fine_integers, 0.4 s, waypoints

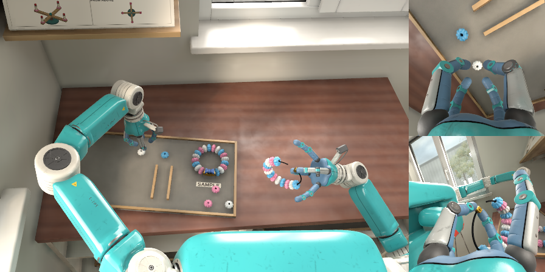R 344 -104 224, -16 89 42, 38 45 -81, 6, tips 0 -9 122, 76 0 122, 0 11 123, -76 0 122. L 530 332 88, -7 -11 -99, -98 -20 9, 33, tips 0 23 123, 23 0 123, 0 -23 123, -23 0 123. Base. Camera -138 196 1080, 57 -5 -82, -3 -100 4
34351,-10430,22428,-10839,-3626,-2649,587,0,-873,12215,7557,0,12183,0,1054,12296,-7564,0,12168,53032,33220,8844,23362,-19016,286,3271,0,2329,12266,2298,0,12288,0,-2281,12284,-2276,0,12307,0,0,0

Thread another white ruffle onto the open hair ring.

34338,-10439,22455,-10833,-3632,-2653,0,0,-192,11796,7483,0,12167,0,134,11852,-7501,0,12209,53726,34657,6291,24464,-19926,76,3297,0,2347,12271,2330,0,12299,0,-2273,12277,-2307,0,12318,0,1,1
